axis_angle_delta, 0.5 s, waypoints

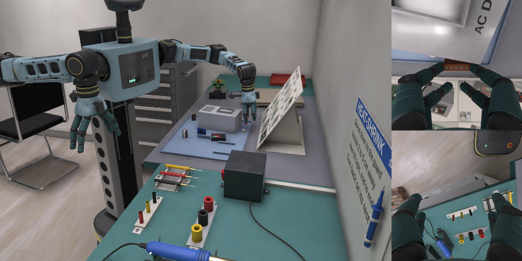R 380 -424 219, 0 0 -100, 0 100 0, 112, tips 19 -66 131, 19 66 131, -19 66 131, -19 -66 131. L 510 317 63, 13 5 -99, -38 92 0, 38, tips 19 27 131, 19 -27 131, -19 -15 128, -19 14 128. Base. Camera 1098 -873 602, -55 72 -42, 80 60 -2

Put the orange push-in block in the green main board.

right position: 0.0 0.0 0.0
left position: -6.3 5.9 9.0; rotation: 0.00 -0.02 1.00 13.2; gripper: 2.2; thumb: 0.0 -0.9 -0.1; index: 0.0 1.3 -0.3; middle: 0.0 0.0 0.1; ring: 0.0 -0.1 0.1
base: 0.0 0.0 0.0
